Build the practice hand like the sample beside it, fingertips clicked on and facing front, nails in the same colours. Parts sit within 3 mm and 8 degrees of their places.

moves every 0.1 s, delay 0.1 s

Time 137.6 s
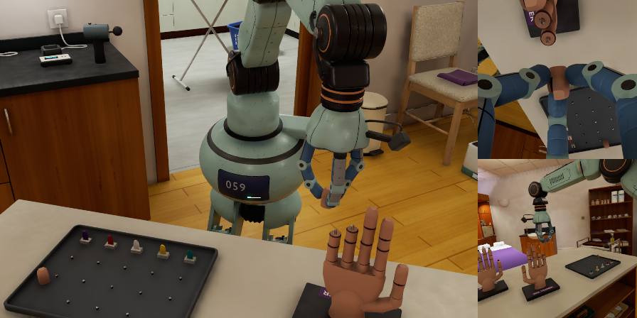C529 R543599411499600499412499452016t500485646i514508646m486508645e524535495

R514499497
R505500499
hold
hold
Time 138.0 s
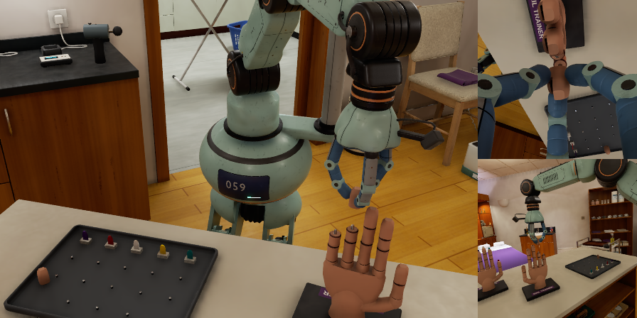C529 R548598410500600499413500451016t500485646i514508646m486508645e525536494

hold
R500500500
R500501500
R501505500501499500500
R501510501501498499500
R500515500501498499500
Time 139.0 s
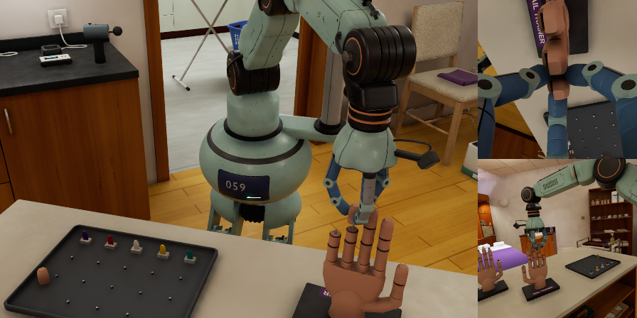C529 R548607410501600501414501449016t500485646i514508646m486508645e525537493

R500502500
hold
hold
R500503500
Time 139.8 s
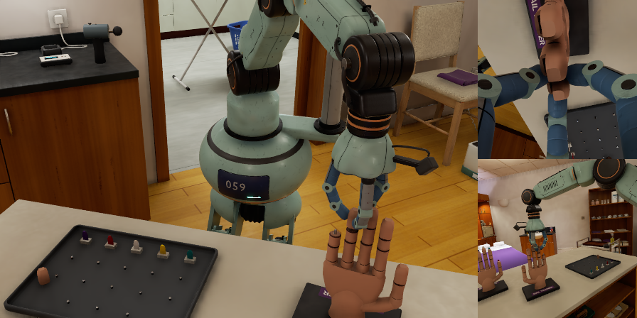C529 R548609410501600501413502450015t500485646i514507645m487508644e525538493

R500515501m521487486
R500516500i475487484m522487486
R500516500
R500514500
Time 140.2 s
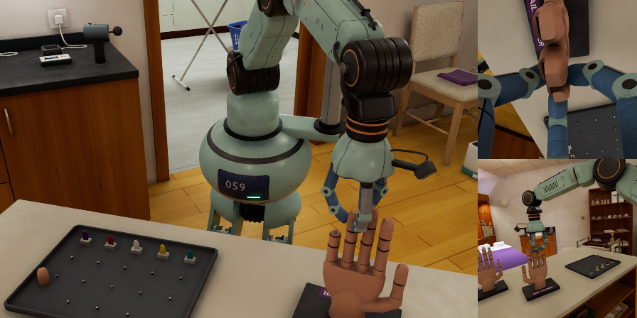C529 R548610410501600500413501450015t500485646i514507644m487508644e525538493

R500513500
R500507500
R500501500
R500500500
hold
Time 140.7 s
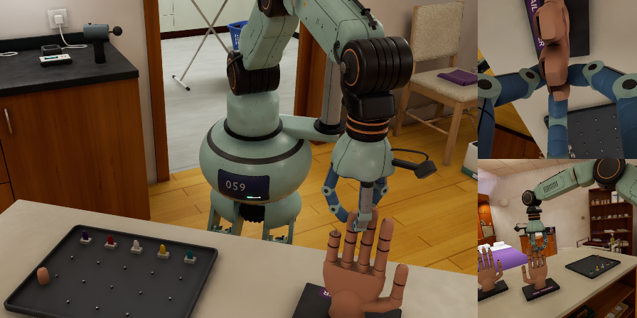C529 R548610410501600501413502450016t500485646i514508645m487508645e525538493

hold
R500501500t500510495i487492493m512493493
R500499500t500499500i499500500m501500500
R500493500t500498500i502501500m498501500
R500487500t500496500i503502500m497502500
R497480501
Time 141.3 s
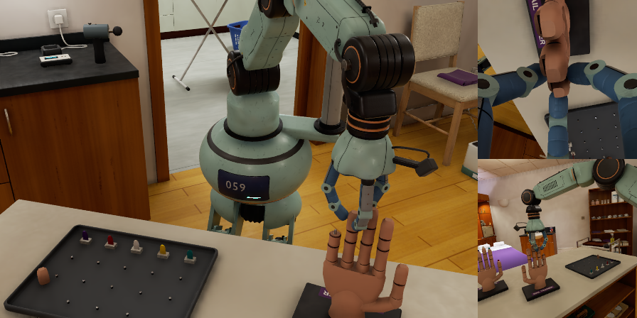C529 R548606410501600502413502450022t500481646i517509646m484510645e525538493

R491479502500499500500i501501500
R476484504500496500500t500497500i501501500m498500500
R462491506500494500500i502501500m498500501
R452498508500492500500i502501501m498501501
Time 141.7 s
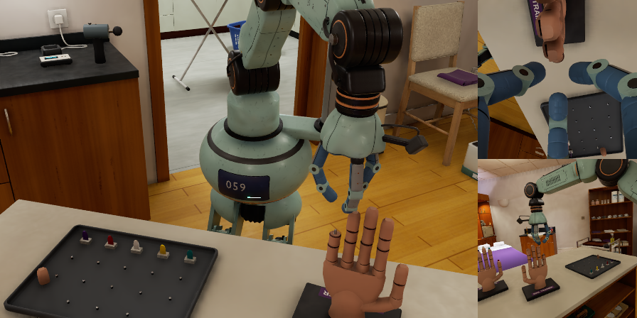C529 R539600412501600501416502446026t500478646i518510646m483510645e521534496

R448503509500491500500t500499500m498501501
R447506509500490500500i501501501
R447509509500490501500
R448510508500490501500
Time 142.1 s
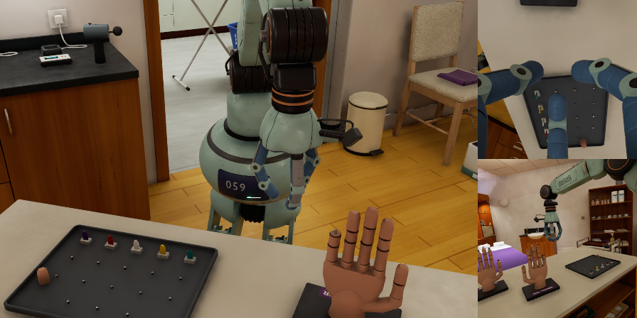C529 R516603416501600501425502434029t500478646i520511647m481511646e511529501

R447511508500490500500
R447512509499490500500
R447514509499490501500
R449514509500490501500
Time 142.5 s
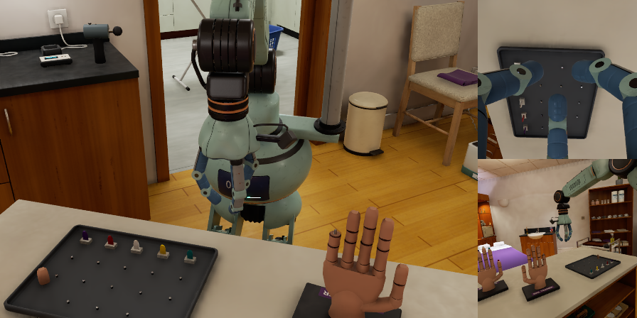C529 R493608419501600500436501423029t500478646i520511647m481511646e503527503

R449515508500490501500
R448516508500490500500
R449516509500491500500
R449517509500490501500
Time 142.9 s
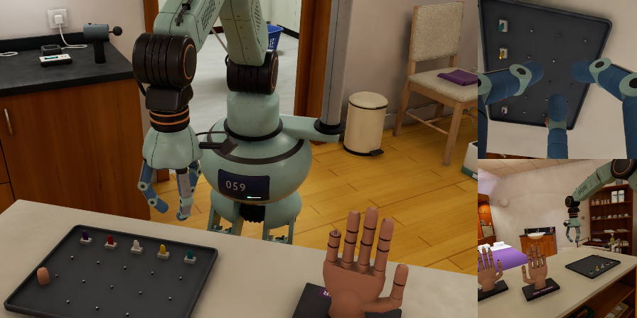C529 R471615423502600501448502415029t500478646i520511647m481511646e494530502

R449517508500490501500
R450519508500490501500
R450519508499490501500
R450520509499490501500
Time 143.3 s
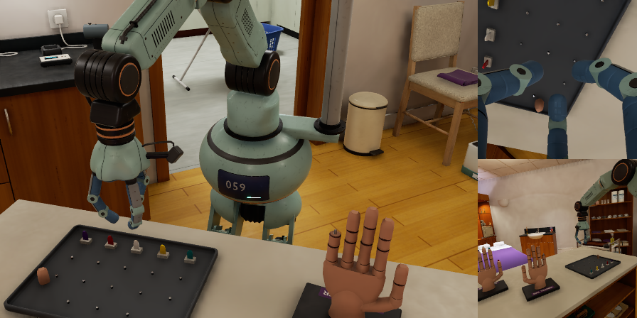C529 R446624427501600500463501407029t500478646i520511647m481511646e484534500

R451521508500490500500
R451523508500490500500
R452524508500491501500
R454526508499490501500
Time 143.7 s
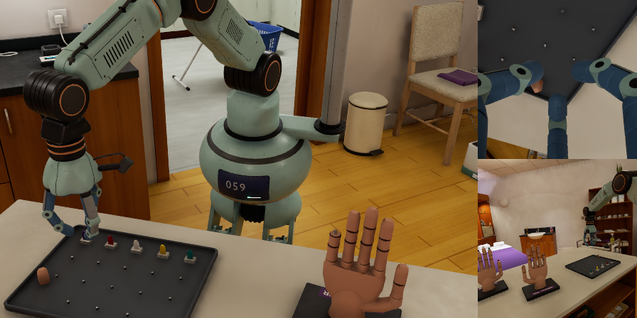C529 R425633430501600501477501403029t500478646i520511647m481511646e473543498

R455528507499490501500
R460531506500491501500
R468531505500492501500
R480526503
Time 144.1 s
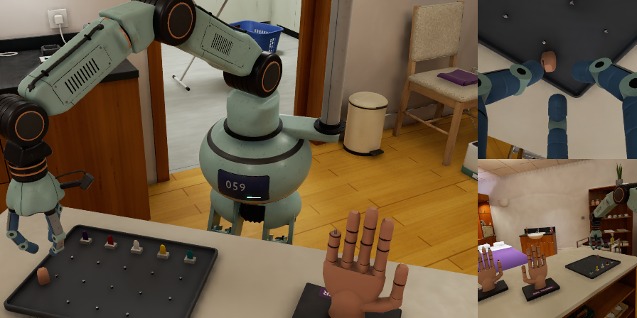C529 R410645432501600500489500401029t500478646i520511647m481511646e462555495

R491518502499498500500
R498509501
hold
R500500500500500501500
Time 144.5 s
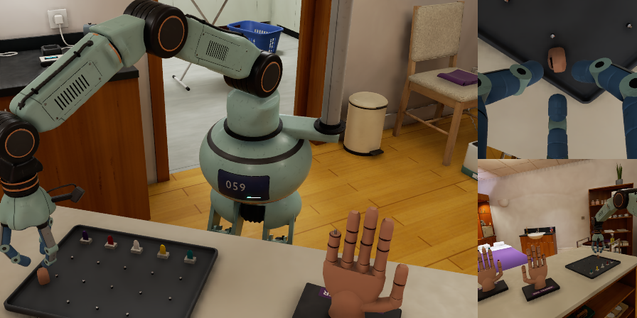C529 R408650433501600500491500400029t500478646i520511647m481511646e460558495

hold
hold
R501506500
R501514500501500500500
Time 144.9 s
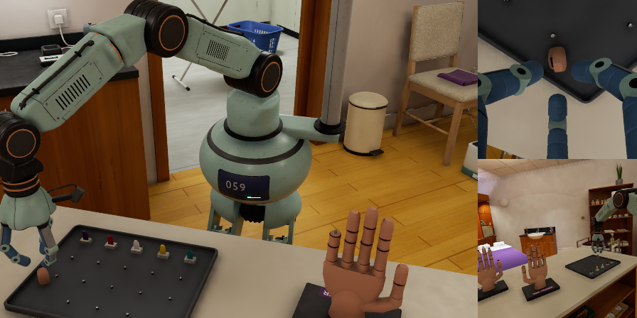C529 R408652433500600500491500400029t500478646i520511647m481511646e460558495

R501519500
R500519500
R500516501
R500511500
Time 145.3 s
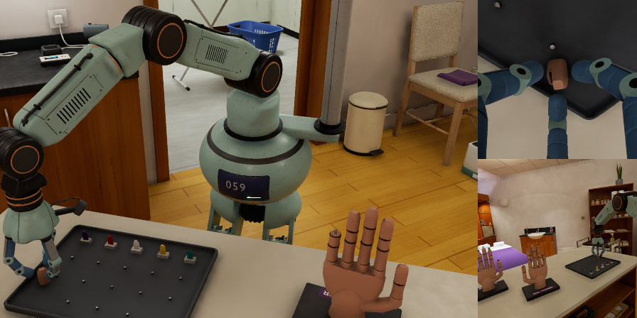C529 R408659433500600501491501400029t500478646i520511647m481511646e459562493

R500506500
hold
hold
Rt500504501i496497500m503498501
hold
